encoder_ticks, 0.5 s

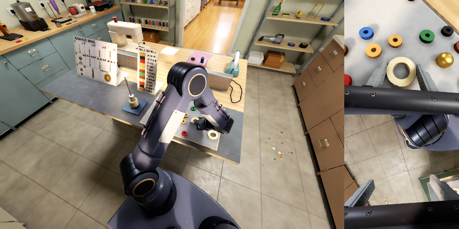R joints -32 -30 -3 103 -21 115 22, 179 -280 350, 0 0 -100, 0 100 0, 110. L joints -23 51 -1 104 -74 69 -36, 486 184 26, 27 66 -70, 93 -38 0, 57. Torso joints 504. Camera 34 42 652, 51 36 -78, 57 -82 0
1679,1707,2014,3225,1811,3362,2304,110,1788,2623,2040,3232,1211,2829,1640,57,504

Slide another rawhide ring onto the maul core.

1679,1707,2014,3225,1811,3362,2304,110,1817,2473,2029,3289,1236,2847,1558,47,504
